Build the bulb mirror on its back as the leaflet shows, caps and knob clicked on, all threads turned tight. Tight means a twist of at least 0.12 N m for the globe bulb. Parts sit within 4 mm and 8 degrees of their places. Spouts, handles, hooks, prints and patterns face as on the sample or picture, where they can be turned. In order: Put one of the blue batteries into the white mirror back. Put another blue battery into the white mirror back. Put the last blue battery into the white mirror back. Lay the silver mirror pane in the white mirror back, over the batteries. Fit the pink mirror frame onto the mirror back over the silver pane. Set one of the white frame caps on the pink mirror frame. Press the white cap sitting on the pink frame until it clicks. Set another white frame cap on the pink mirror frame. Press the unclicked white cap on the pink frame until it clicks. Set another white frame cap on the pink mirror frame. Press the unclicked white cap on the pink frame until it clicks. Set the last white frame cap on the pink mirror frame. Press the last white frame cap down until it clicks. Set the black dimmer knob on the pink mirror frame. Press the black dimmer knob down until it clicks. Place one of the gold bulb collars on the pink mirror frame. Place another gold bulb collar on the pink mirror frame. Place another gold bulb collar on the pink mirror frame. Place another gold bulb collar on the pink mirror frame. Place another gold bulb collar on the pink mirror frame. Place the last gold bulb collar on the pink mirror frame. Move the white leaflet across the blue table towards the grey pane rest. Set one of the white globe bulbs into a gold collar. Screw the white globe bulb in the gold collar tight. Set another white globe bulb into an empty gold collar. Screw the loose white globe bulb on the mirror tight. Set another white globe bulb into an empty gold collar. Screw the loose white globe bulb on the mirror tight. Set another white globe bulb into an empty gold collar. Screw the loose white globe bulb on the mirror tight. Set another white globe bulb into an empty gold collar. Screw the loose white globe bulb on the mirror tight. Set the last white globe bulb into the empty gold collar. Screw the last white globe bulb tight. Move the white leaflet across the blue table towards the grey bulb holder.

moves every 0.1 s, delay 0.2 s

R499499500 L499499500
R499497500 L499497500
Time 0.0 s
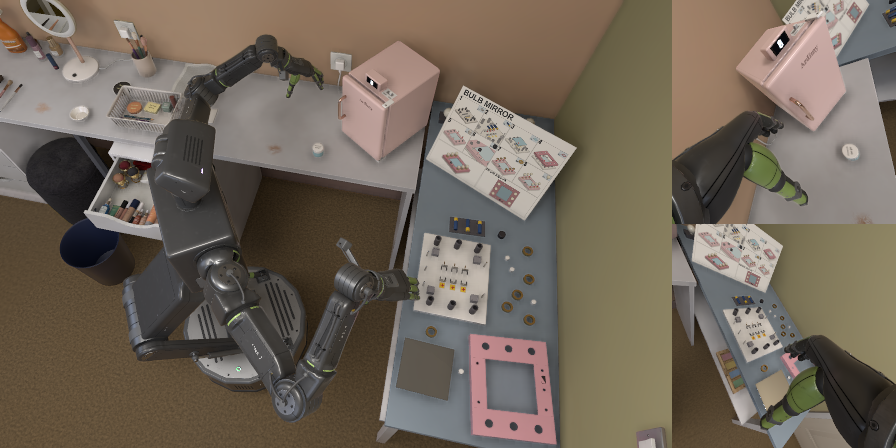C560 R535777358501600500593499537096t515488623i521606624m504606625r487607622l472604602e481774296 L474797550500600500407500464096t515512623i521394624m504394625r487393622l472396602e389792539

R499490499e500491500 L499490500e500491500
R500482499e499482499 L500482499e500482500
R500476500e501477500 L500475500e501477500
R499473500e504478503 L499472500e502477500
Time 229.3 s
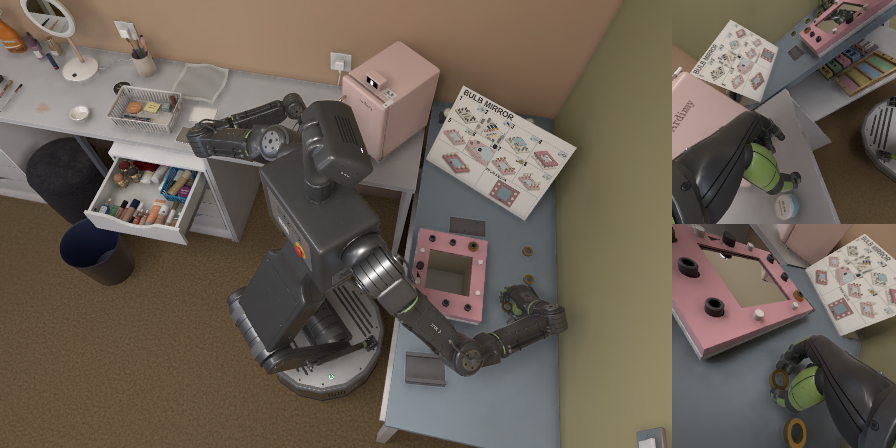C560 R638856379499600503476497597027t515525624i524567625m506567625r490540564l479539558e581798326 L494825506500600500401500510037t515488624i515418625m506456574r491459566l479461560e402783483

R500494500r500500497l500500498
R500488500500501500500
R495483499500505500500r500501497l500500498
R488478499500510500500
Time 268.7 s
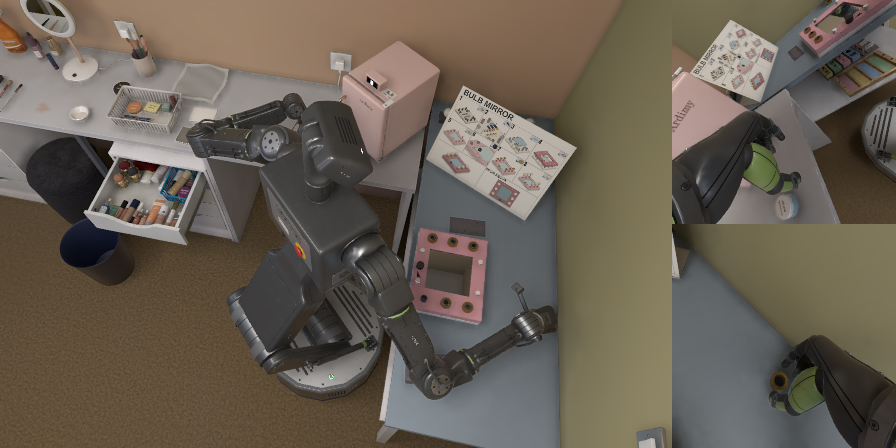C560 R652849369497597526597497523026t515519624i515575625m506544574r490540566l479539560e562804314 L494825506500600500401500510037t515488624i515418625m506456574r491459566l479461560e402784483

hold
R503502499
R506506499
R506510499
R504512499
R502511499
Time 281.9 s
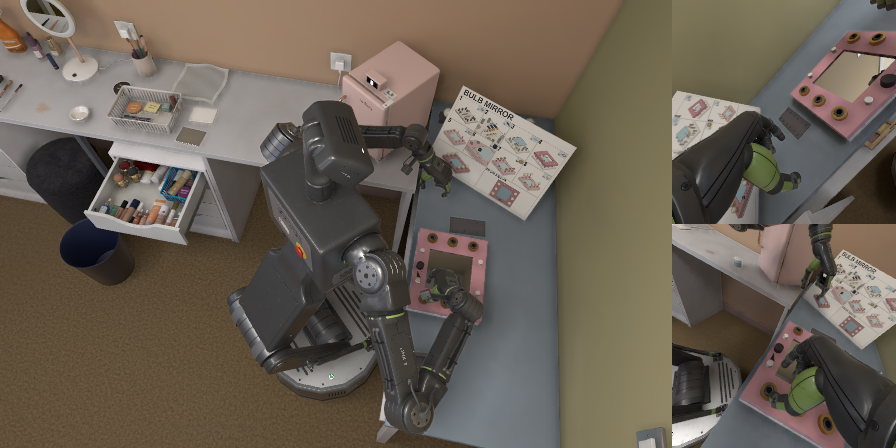C560 R572830382475597507512496599027t515518624i515575626m506543574r490540566l479539559e544786291 L582826468499600500410499544037t515488624i515418625m506456574r491459566l479461560e495803503

hold
hold
hold
B500500497
B500500489
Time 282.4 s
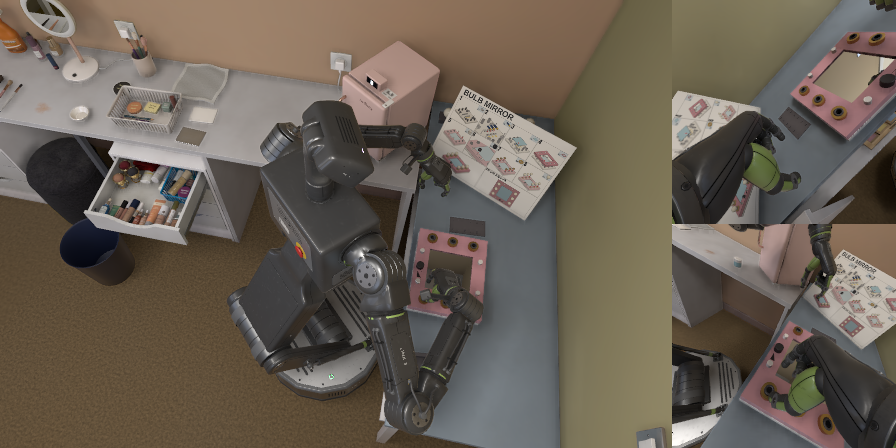C560 R572830382475597507512496599027t515518624i515575626m506543574r490540566l479539559e544786291 L581825468499600500410499544037t515488624i515418625m506456574r491459566l479461560e494803504

B500500478
B500500466
L499499500 B499500455
B499501446
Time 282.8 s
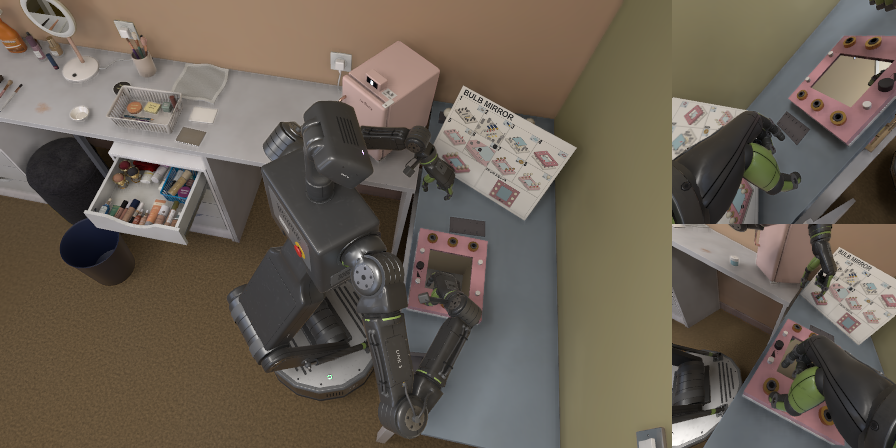C560 R572830380475597508515496599027t515518624i515575626m506543574r490540566l479539559e540786290 L584825465499600500412499547037t515488624i515418625m506456574r491459566l479461560e498803503

B500501438
B500500432
B499500426
B499500424
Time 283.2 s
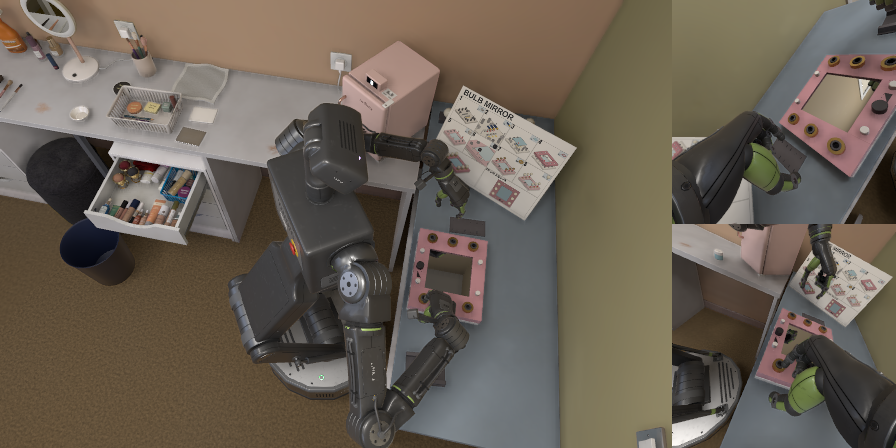C560 R567830367476597511531496595027t515518624i515575626m506543574r490540566l479539559e522786283 L592825449500600500420499560037t515488624i515418625m506456574r491459566l479461560e514803501

B499501421
B499501422
B500501426
B500500430
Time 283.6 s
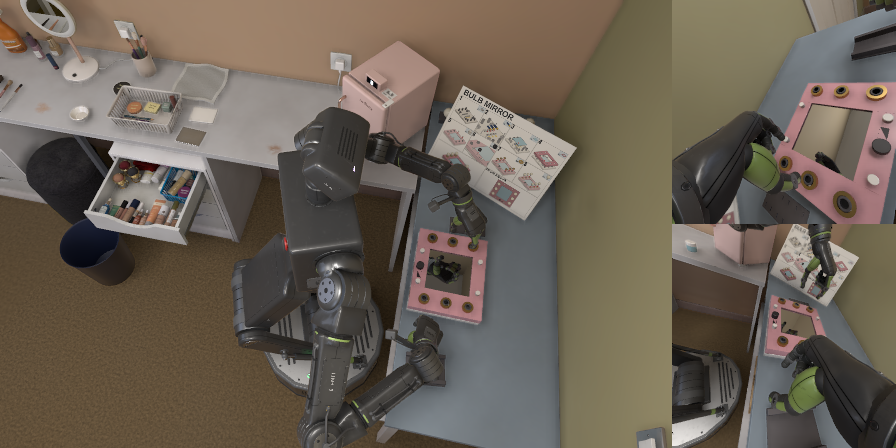C560 R555831347480596517554496584027t515518624i515575626m506543574r490540566l479539559e494786278 L601825420500600501439499579037t515488624i515418625m506456574r491459566l479461560e536803492

B500500435
B499500443
B499500452
B500500461
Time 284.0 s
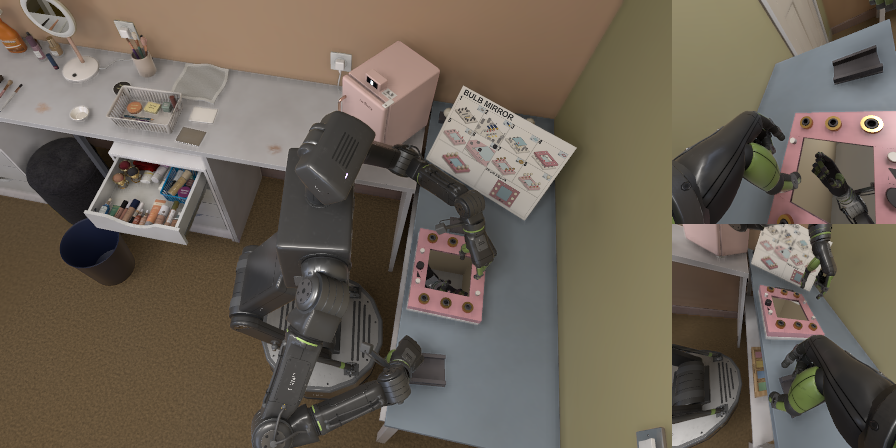C560 R543830335484597521570496571027t515518624i515575626m506543574r490540566l479539559e467786280 L603825397500600501456499590037t515488624i515418625m506456574r491459566l479461560e554803480

B500500472
B500500485
hold
hold
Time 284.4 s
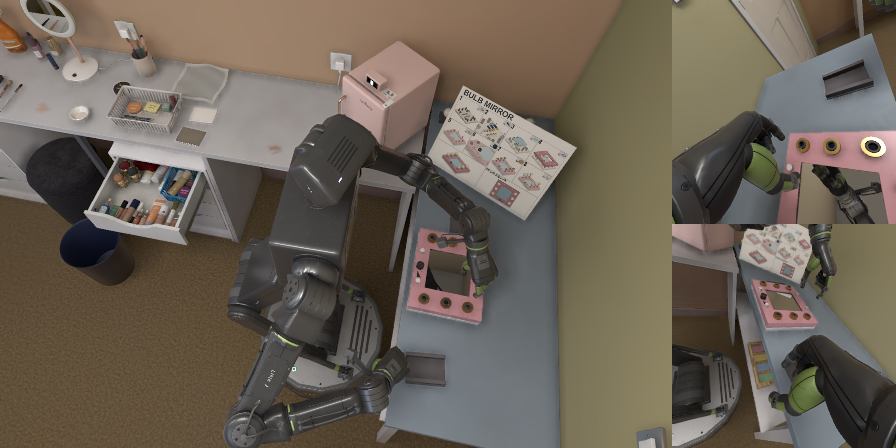C560 R536830330486597522577496563027t515518624i515575626m506543574r490540566l479539559e453786283 L602825385500600501466499594037t515488624i515418625m506456574r491459566l479461560e563803471

B500500500
Lt500502501i501498501m500500503
Lt500508501i503490501m499498518
Lt500516501i505484501m499480540
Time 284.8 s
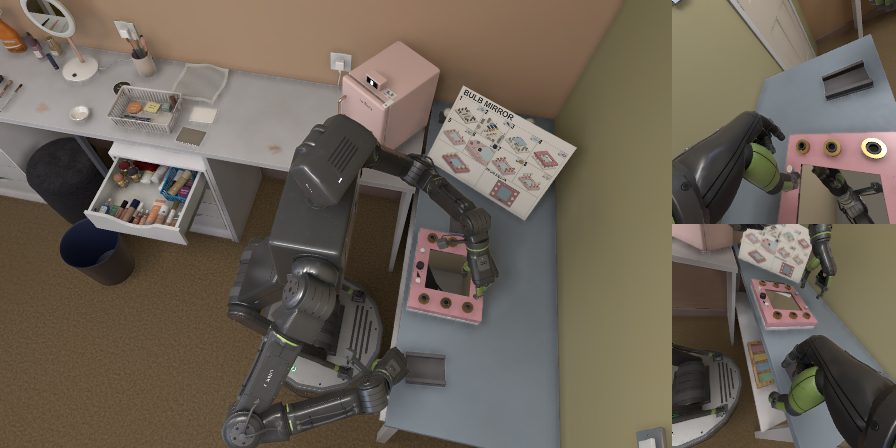C560 R535830329487597522578496563027t515518624i515575626m506543574r490540566l479539559e452786284 L602825385500600501466499594037t515488624i515418625m506456574r491459566l479461560e564803470

Lt500519498i506484499m500456545
Lt500515498i506487498m501446531
Lm501460511
Lm501477500
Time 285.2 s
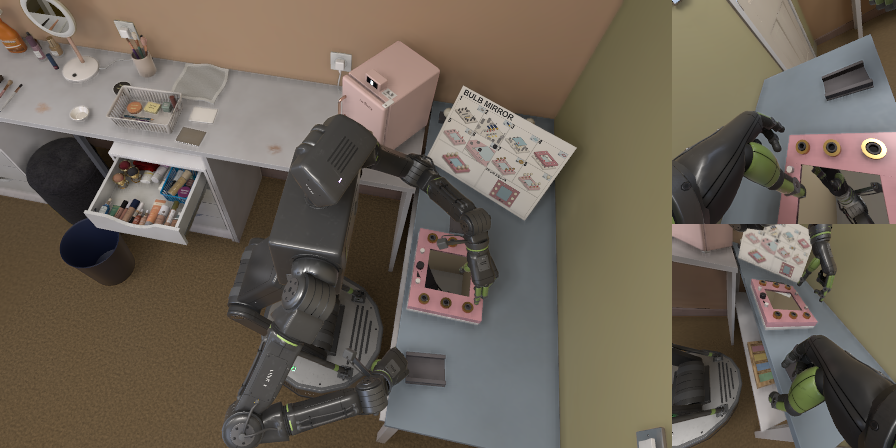C560 R535830329487597522578496563027t515518624i515575626m506543574r490540566l479539559e452786284 L602825384500600501466499594079t515507624i521400626m505426622r491459566l479461560e564803470

hold
hold
L501492504500497500500t500494501i500503501m500503500
L502484507500494500500t500484501i500512501m500512500
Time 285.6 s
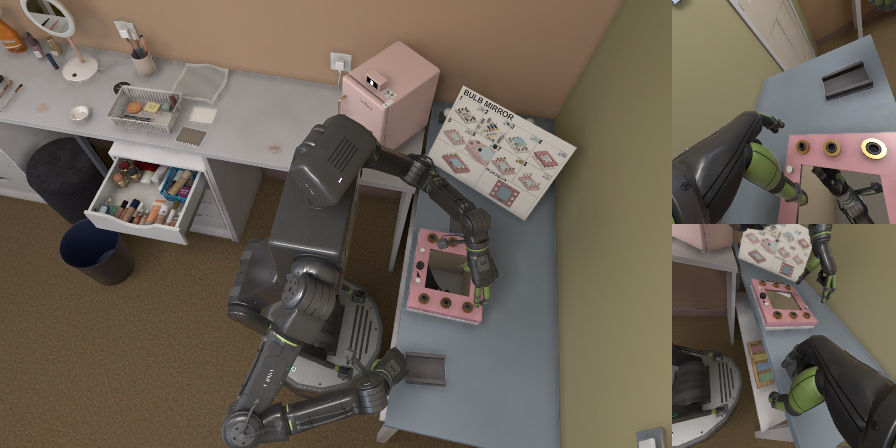C560 R535830329487597522578496563027t515518624i515575626m506543574r490540566l479539559e452786284 L602825384500600501466499594096t515512623i523394624m506395625r491459566l479461560e564803470

L504473512501490500500t500485501m500512500
L505464516501487501500t500488500i500511500m500512500
L507455519501484501500t500487500i500511500m500512500
L508451522502481501500t500486500i500512500m500512500
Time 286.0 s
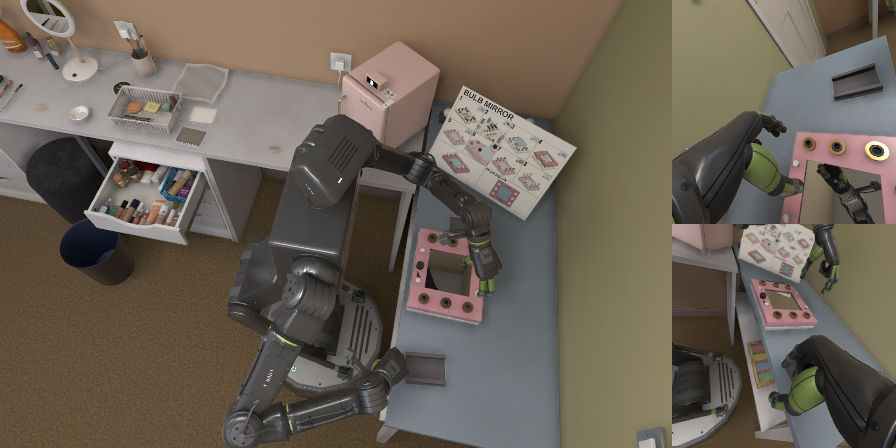C560 R535830329487597522578496563027t515518624i515575626m506543574r490540566l479539559e452786284 L603817388499600501456498590076t515497624i523406625m506405625r491459566l479461560e565801471

L510451525502480501500t500486500i500511500m500512500
L512453530502479501500i500511500m500512500
L514463538501478501500t500498500i500506500m500505500e510475516
L517474545501478502500t500498500i500506500m500505500e505473530
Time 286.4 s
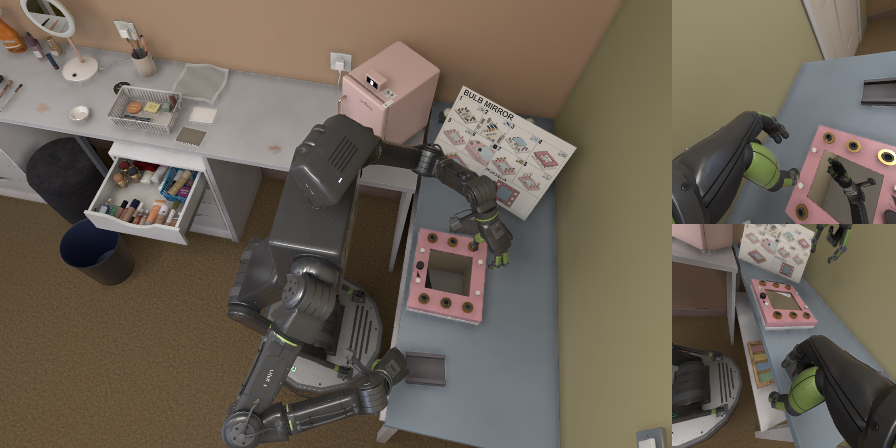C560 R535830329487597522578496563027t515518624i515575626m506543574r490540566l479539559e452786284 L607797398497600503433496574046t515481624i523420626m506420625r491459566l479461560e571793472

L519485550501479502500t500501500i500501500m500501500e499472539
L520492553502480502500t500500499i500501500r500500499l500499499e493479538
L520496553501481502500t500499500i500502500m500501500l500499500
L521497553501481502500
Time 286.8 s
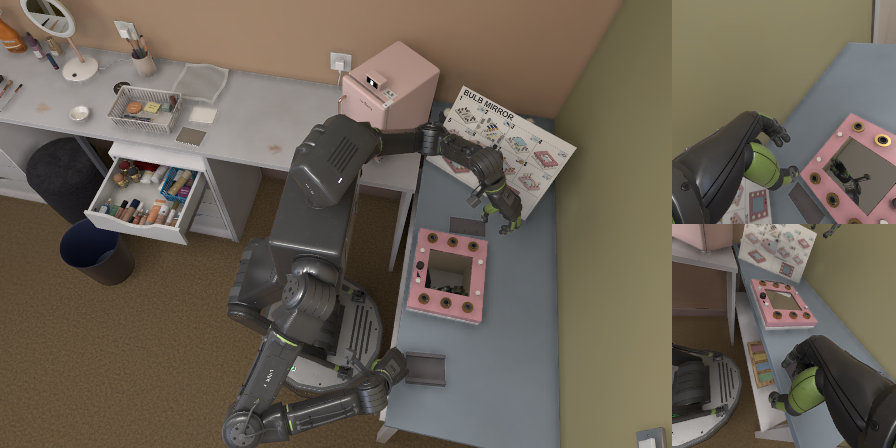C560 R535830329487597522578496563027t515518624i515575626m506543574r490540566l479539559e452786284 L614787417494600503413493548038t515479624i523426626m506426625r491459566l479461559e573781484

L520498553501480502500l500500499
L520497553501480501500t500499500i500501500m500501500l500501500
L520497553501481501500r500500501
L520497553501481502500l500500501
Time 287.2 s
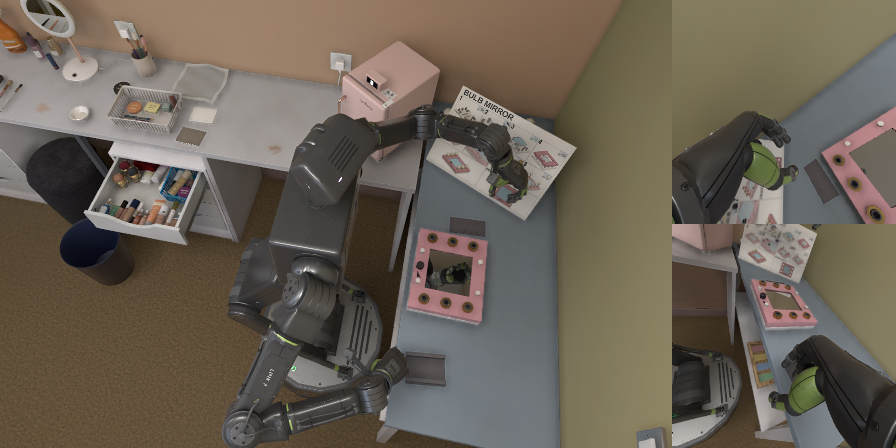C560 R535830329487597522578496563027t515518624i515575626m506543574r490540566l479539559e452786284 L622786440489599502403489520036t515478624i523428626m506427625r491460565l479461559e568777496

L520497553501480502500
L520496553500480501500
L520496553500480501500
L519497552500481501500
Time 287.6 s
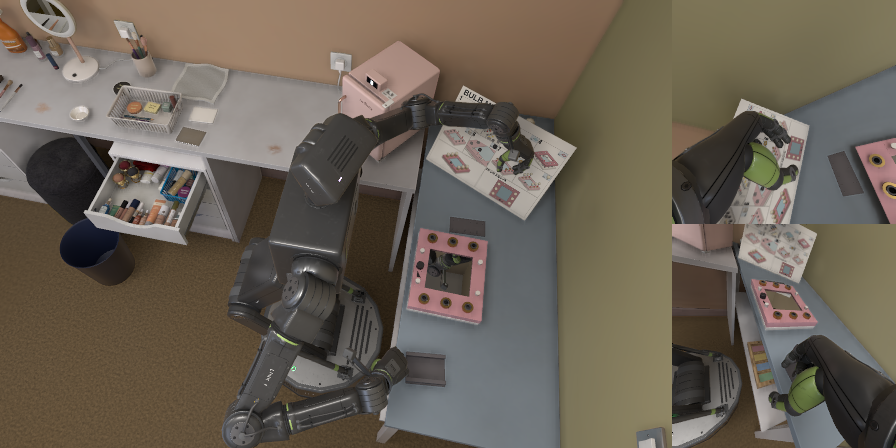C560 R535830329487597522578496563027t515518624i515575626m506543574r490540566l479539559e452786284 L629785460487599499401487495035t515478624i523429626m506428625r491460566l479461560e563774503

L519497552501481501500
L520496553501481501500
L520496552500481501500
L520496552500480501500
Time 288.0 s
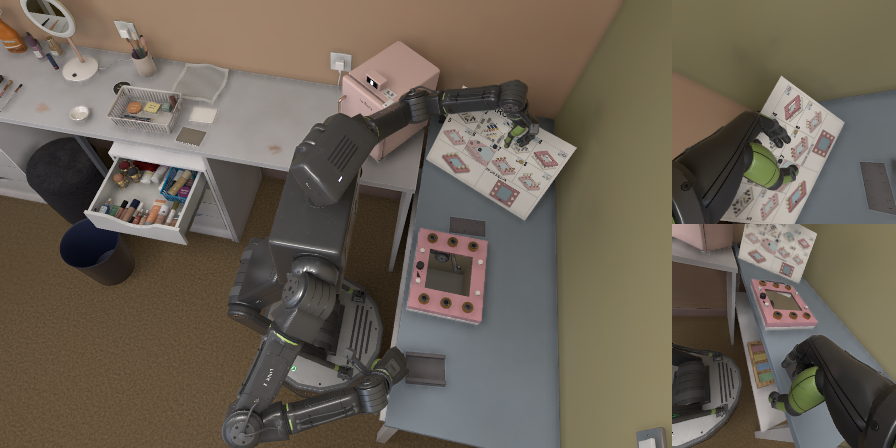C560 R535830329487597522578496563027t515518624i515575626m506543574r490540566l479539559e452786284 L638784486485599494408484463035t515478624i523429626m506428625r491460566l479461560e562770506

L519496552500480501500
L519496550500481501500
L517496546500483501500
L514497538500486500500
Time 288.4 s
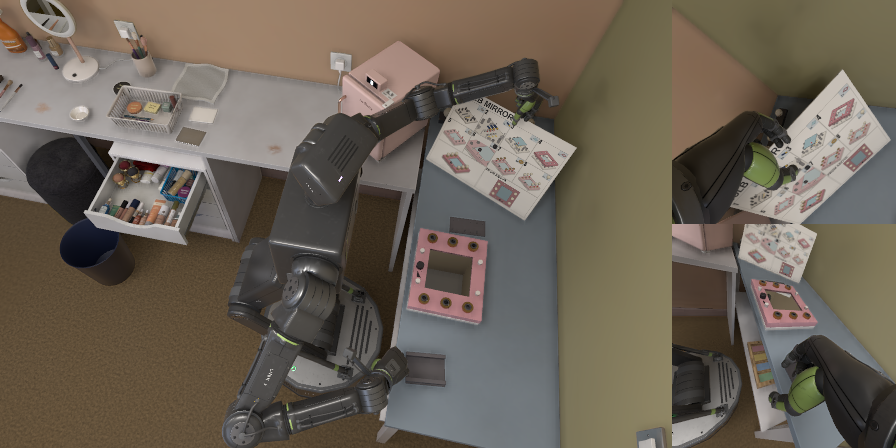C560 R535830330487597522578496563027t515518624i515575626m506543574r490540566l479539559e452786284 L647783509485598487424481438035t515478624i523429626m506428625r491460566l479461560e566765504

L509501523501490500500
L504505510501495500500
L501504503501498499500
hold
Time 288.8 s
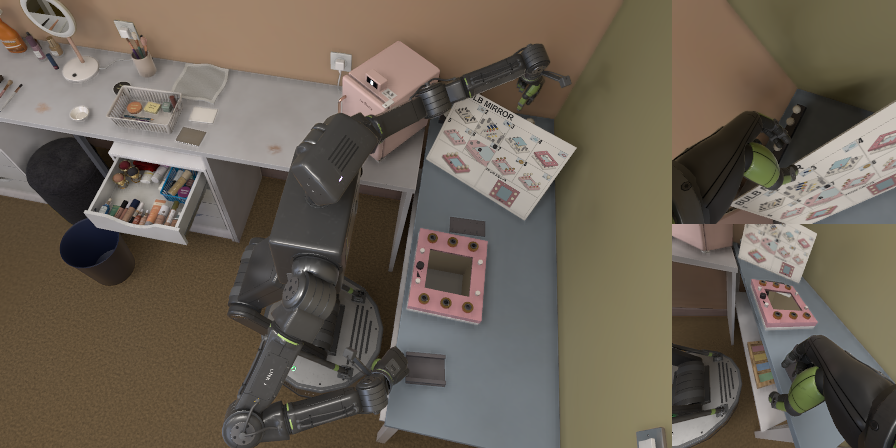C560 R535830330487597522578496563027t515518624i515575626m506543574r490540566l479539559e452786284 L652784523486598483437478425035t515478624i523429626m506428625r491459566l479461560e572756498

hold
hold
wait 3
L498498498
hold
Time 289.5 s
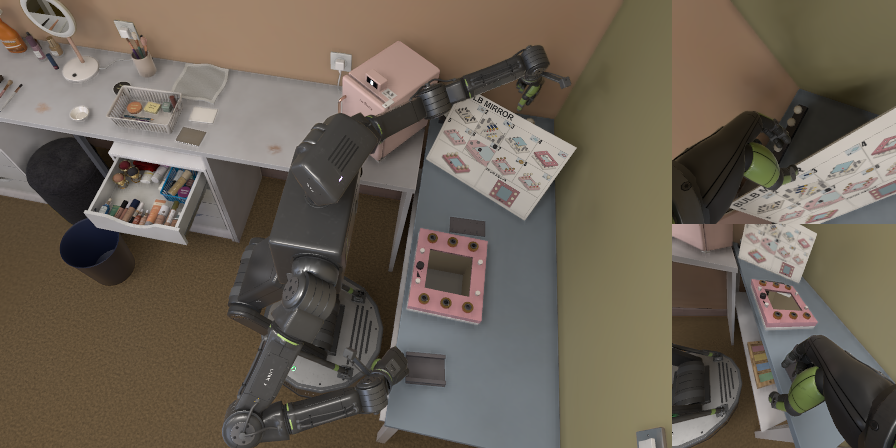C560 R535830330486597522578496563027t515518624i515575626m506543574r490540566l479539559e452786284 L652785524487598484438479425035t515478624i523429626m506428625r491459566l479461560e572757498

hold
L499498499
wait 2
Le497496504
Le496492507
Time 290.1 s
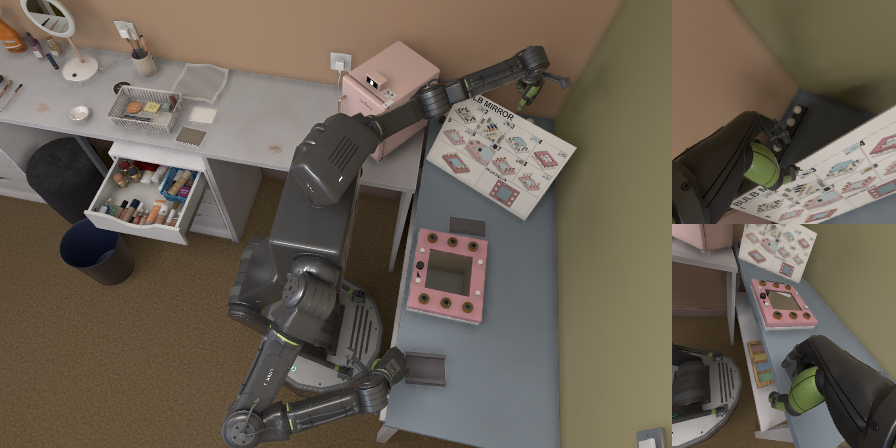C560 R535830330487597522578496563027t515518624i515575626m506543574r490540566l479539559e452786284 L652784523487598484438479425035t515478624i523429626m506428625r491459566l479461560e572757498

Le497490507
L499499500e497490506
Le495491506
Le497490506
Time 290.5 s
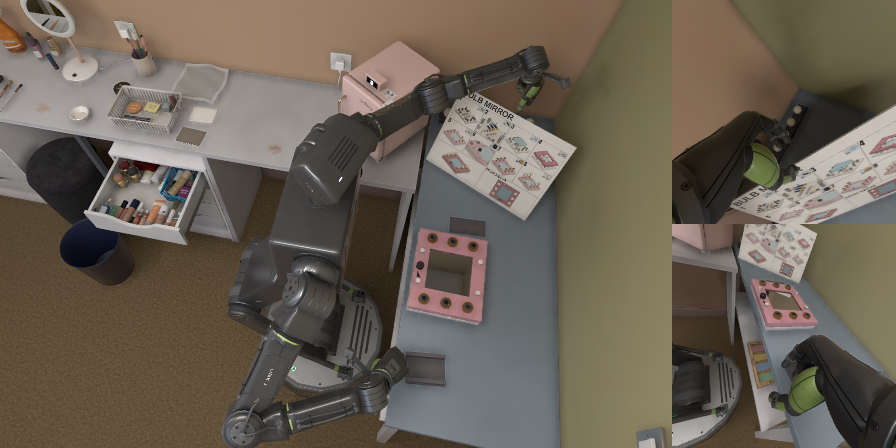C560 R535830330487597522578496563027t515518624i515575626m506543574r490540566l479539559e452786284 L652784523487598484438479425035t515478624i523429626m506428625r491459566l479461560e570754500

Le497490505
Re500498499 Le497490504
Le497489503
L498499501i500499500e497491503
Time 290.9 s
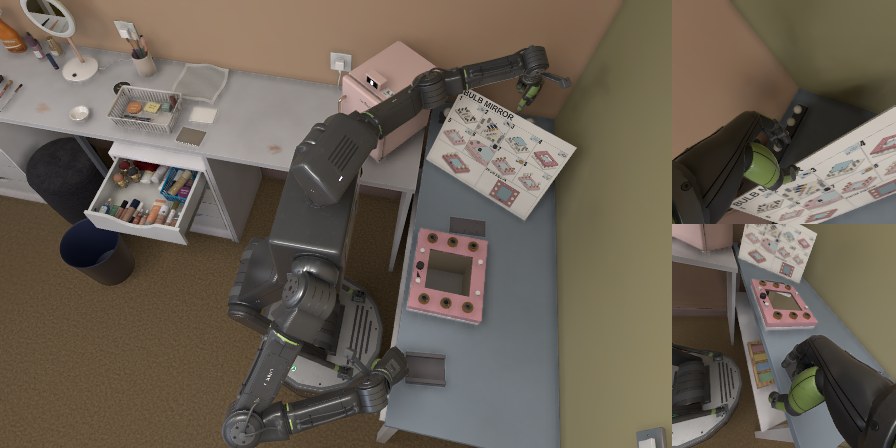C560 R535830330487597522578496563027t515518624i515575626m506543574r490540566l479539559e452786284 L652784523487598484438479425035t515478624i523429626m506428625r491459566l479461560e569750503

Le499490502
hold
L499498499500500500500
hold
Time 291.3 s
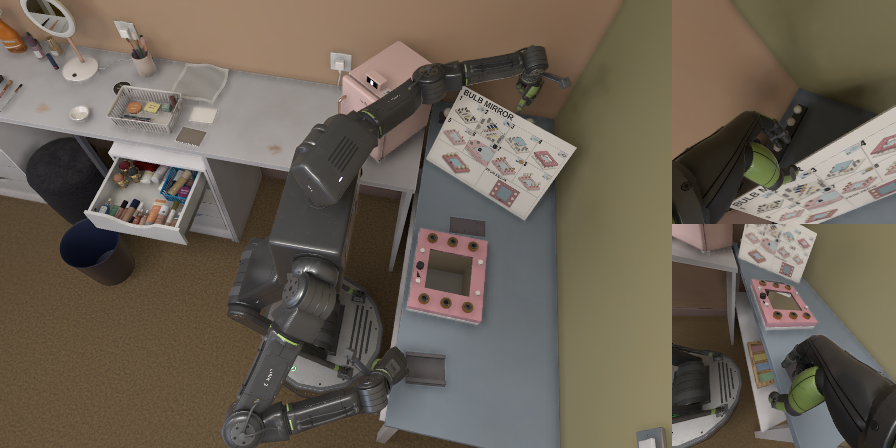C560 R535830330487597522578496563027t515518624i515575626m506543574r490540566l479539559e452786283 L652785523487598484438479425035t515478624i523428626m506428625r491459566l479461560e568745504

hold
L498499500
hold
L498501499t500499500i500502500
L497507497r500500499l500500499e498501504
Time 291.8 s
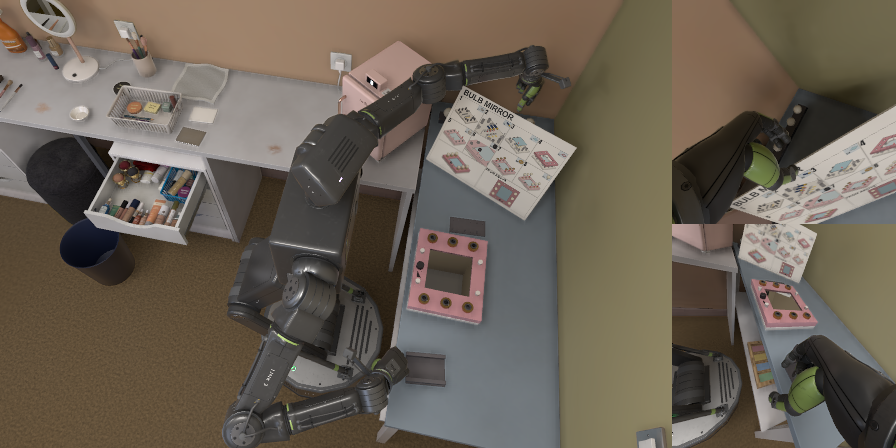C560 R535830330486597522578496563027t515518624i515575626m506543574r490540566l479539559e452786283 L652785523487598484438479425035t515478624i523428626m506428625r491459566l479461560e568745504

L496512496l501500500e494503507
L495515495t500499500m500501500l500500499
L494517494t500497500i500503500m500505500r500500501l500500501
L492518493t500499500i500502500m500501500r499500500l501500500
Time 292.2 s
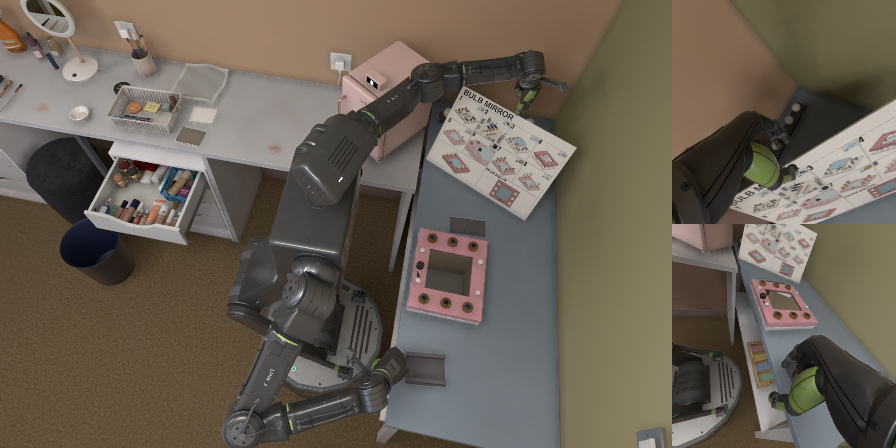C560 R535830330486597522578496563027t515518624i515575626m506543574r490540566l479539559e452786283 L651788522487598484438479424033t515477624i523430626m506428625r491459565l479461559e566746505

L492514493t500499500l500500499
L494511494t500499500i500501500m500501500l500500499
L496507496
L497503498r500500499
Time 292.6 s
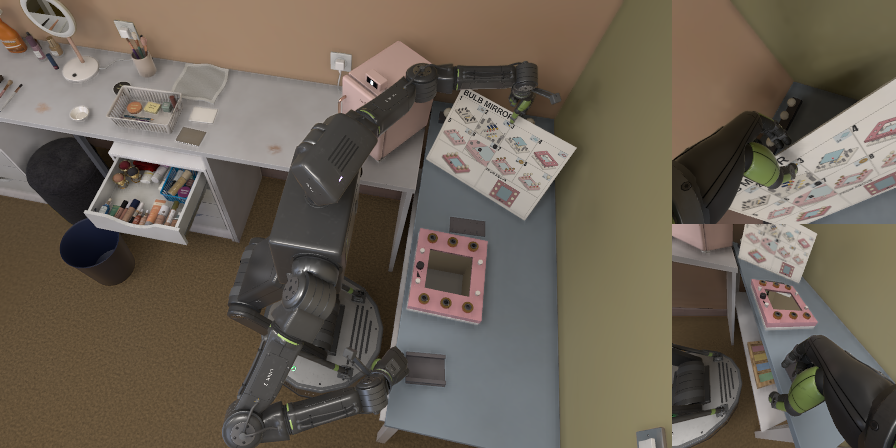C560 R535830330487597522578496563027t515518624i515575626m506543574r490540566l479539559e452786283 L648796519487598484438479424030t515475624i523432626m506430625r490460566l479461559e563749509

L498500499t500499500i500501500r501500500l500500501
Lm500501500r500500501
Lr500500501
Lt500495500i500506500m500505500
hold
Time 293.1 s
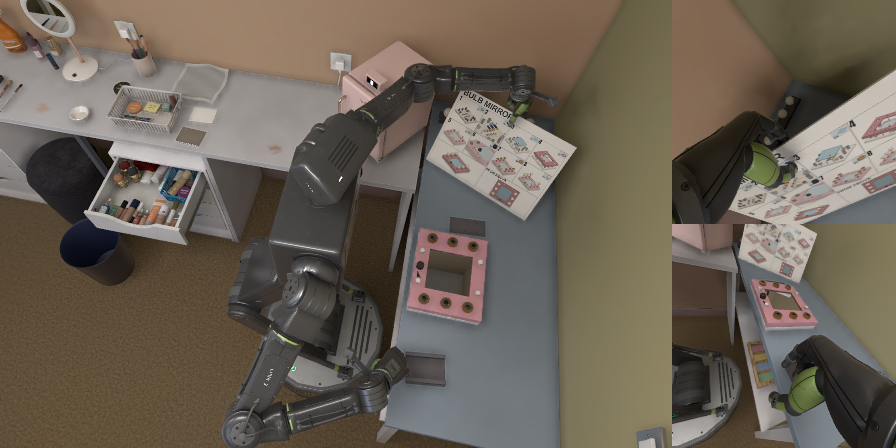C560 R535830330487597522578496563027t515518624i515575626m506543574r490540566l479539559e452786283 L648798518487598484438479424027t515474624i523433626m506432625r490460566l478461560e562750510

Lt500495500i500506500m500505500
Lt500496500i500506500m500505500
Lt499496500i500506500m500505500
Lt499496500i500506500m500505500
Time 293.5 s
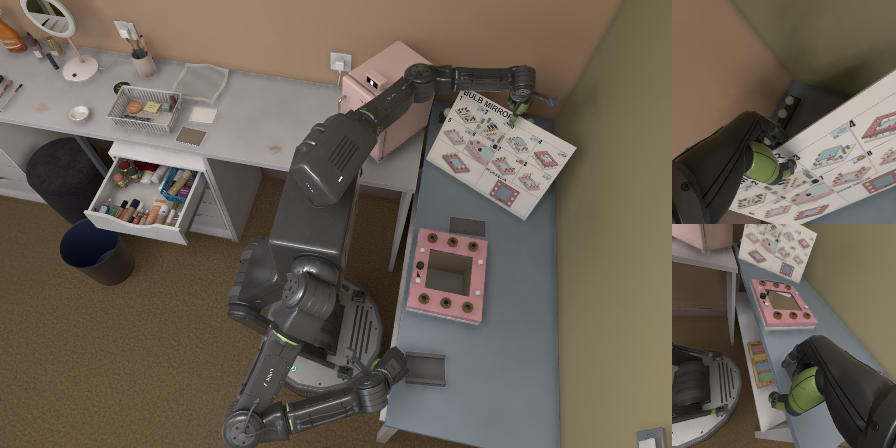C560 R535830330487597522578496563027t515518624i515575626m506543574r490540566l479539559e452786283 L648798518487598484438479424015t516469624i523440626m506438625r490460566l478461560e562750510

Lt500496500i500507500m500505500
Lt500495500m500505500
Lt500495500i500502499m500505500
Lt500499500i500503499m500501500
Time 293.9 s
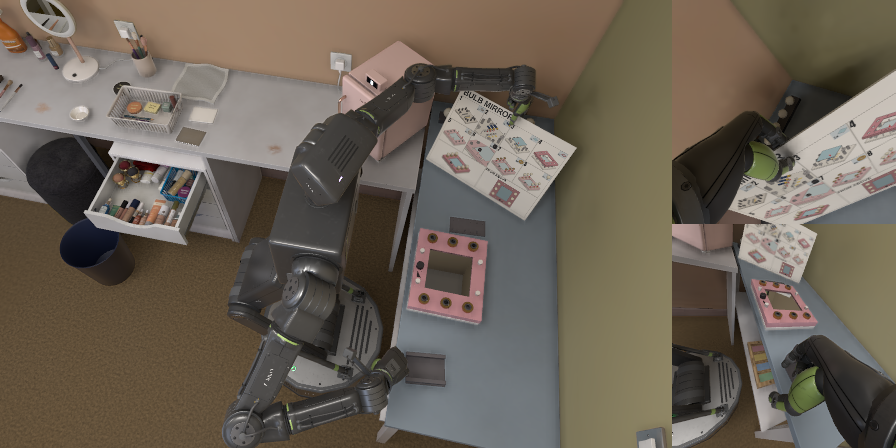C560 R535830330487597522578496563027t515518624i515575626m506543574r490540566l479539559e452786283 L648798518487598484438479424004t515464624i524446627m506444625r490460566l478461560e562750510

Lt501487495i498510496m500504497r500500499l501500499
Lt503475489i496514494m499509494r500500497l501500497
Lt505466484i495516493m499512493
Lt505467484m499508495r500500497l501500497
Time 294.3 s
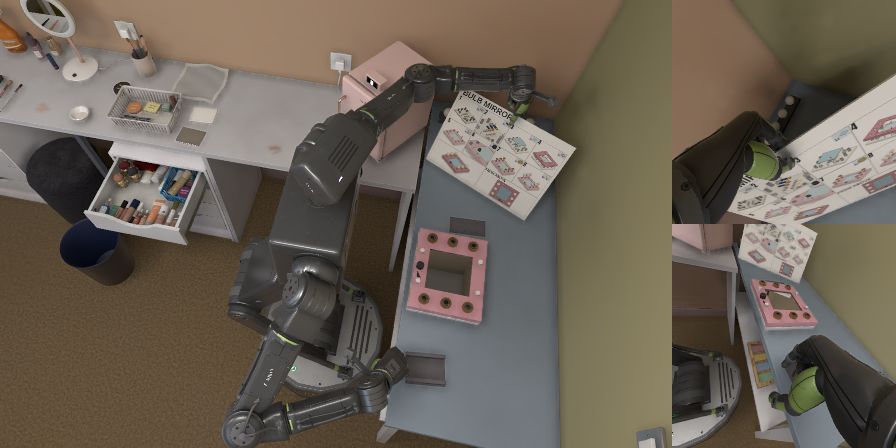C560 R535830330487597522578496563027t515518624i515575626m506543574r490540566l479539559e452786283 L648797518487598484438479424001t514465625i524450626m506449624r490460565l479461559e562750510

Lt505468485i496514494m499507496r500500497l501499498
Li494513494l501499498
Lr500500497l500500498
hold
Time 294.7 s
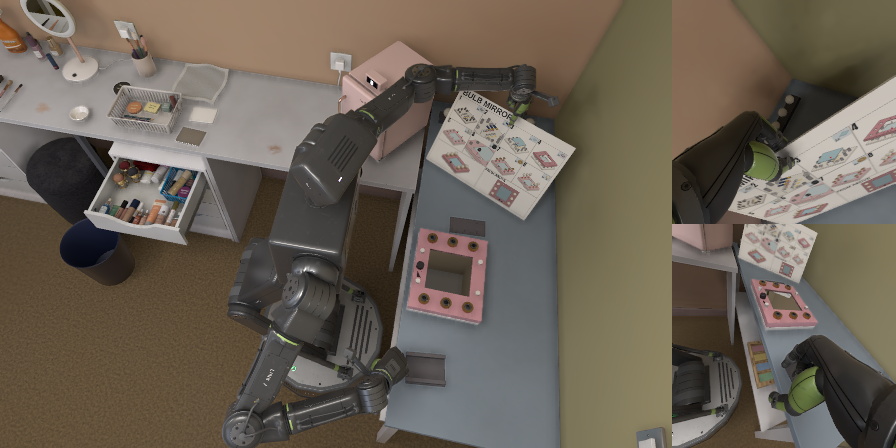C560 R535830330487597522578496563027t515518624i515575626m506543574r490540566l479539559e452786283 L648797518486598483438478424000t515464624i525451625m506451623r490460561l479460555e562750510

L500499500501501499500r500499497l500500498
hold
L498497498
L494494494t505467485r500499498l500499499
L491491490
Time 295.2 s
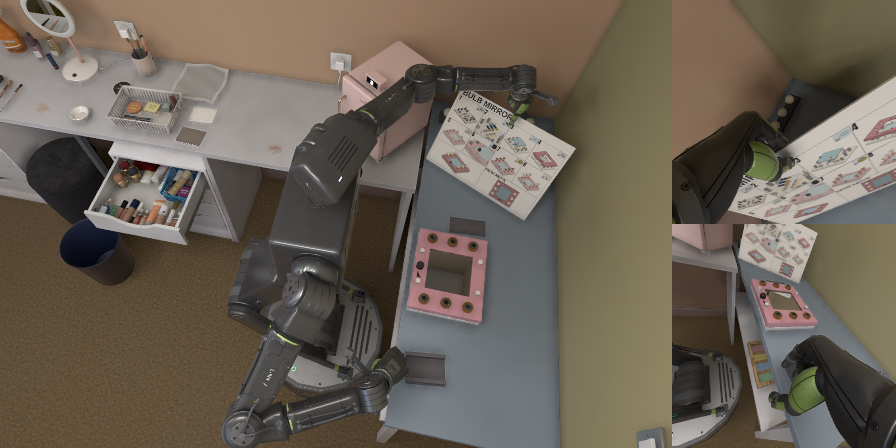C560 R535830330487597522578496563027t515518624i515575626m506543574r490540566l479539559e452786283 L648797518486598483438478424000t515465625i526452625m506451623r490459558l479460553e563750509

L488489487
L487488485i493513494r499499499l500499499
L486488484501501498500
L485487483t506467484
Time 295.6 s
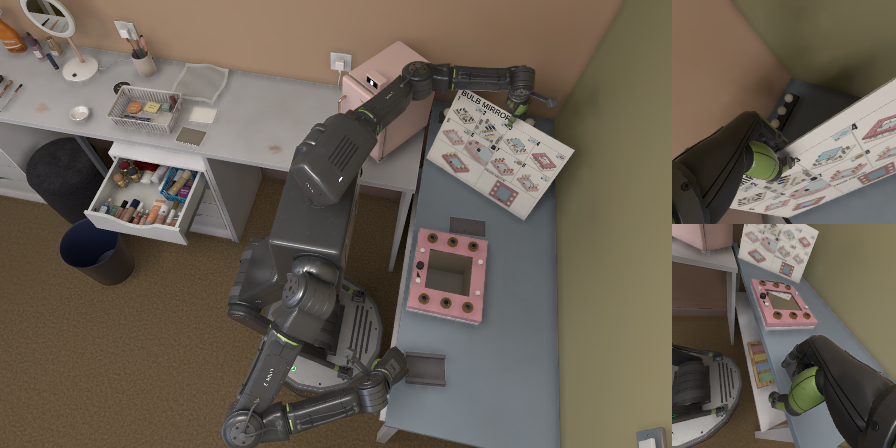C560 R535830330487597522578496563027t515518624i515575626m506543574r490540566l479539559e452786283 L645795515486598483438478424000t515464625i526452625m506451623r490458557l478459552e560750512

L484487483501500498500
L484483482501500498500
L484477482502500499500
L485469483502500499500t508468484i496511495m499509495r500499500
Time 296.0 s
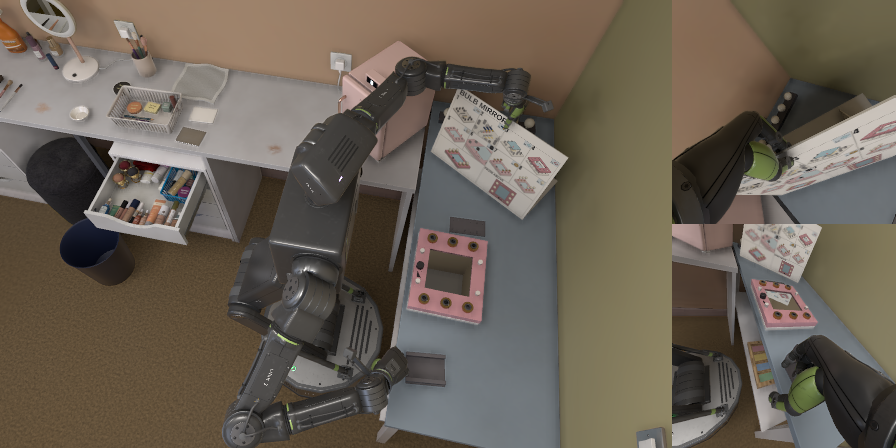C560 R535830330486597522578496563027t515518624i515575626m506543574r490540566l479539559e452786283 L639790507488598485437481424000t514463624i524453625m506450623r490458556l478458551e555749516

L487463486501500499500e499487500
L489461488501500499500i498510495m499511494
L490462488
L491469490
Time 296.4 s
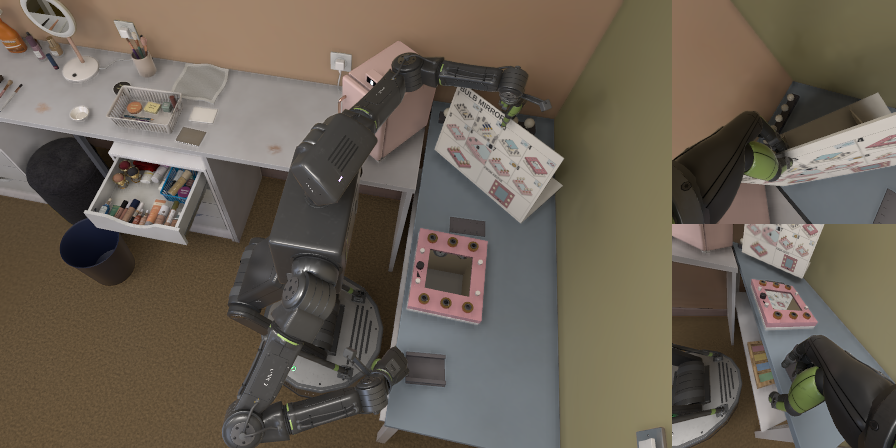C560 R535830330486597522578496563027t515518624i515575626m506543574r490540566l479539559e452785283 L633778500490599488437484424000t511463624i518453624m505449623r490457556l478458551e554745517

L494477493500500499500t509469485i496514494
L497487496t506469485i494516493
L498494498
hold
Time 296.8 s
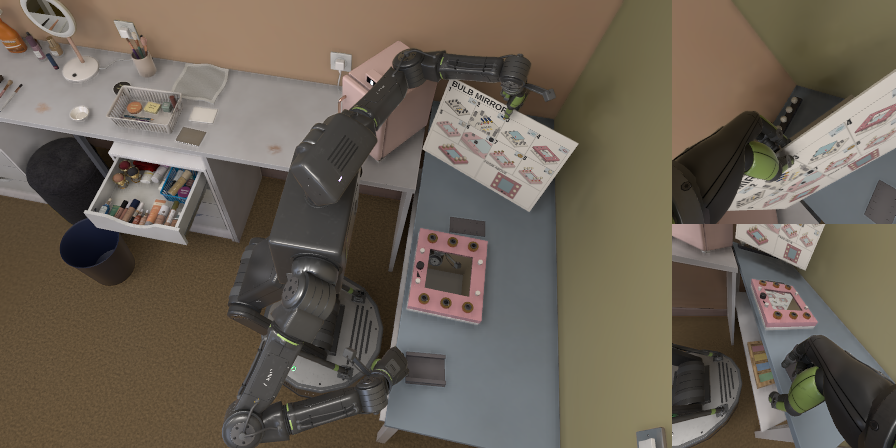C560 R535830329487597522578496563027t515518624i515575626m506543574r490540566l479539559e452785283 L629765496491599489437486424000t515462624i524450626m502450623r490457556l478458551e555742516

hold
hold
hold
L499499500
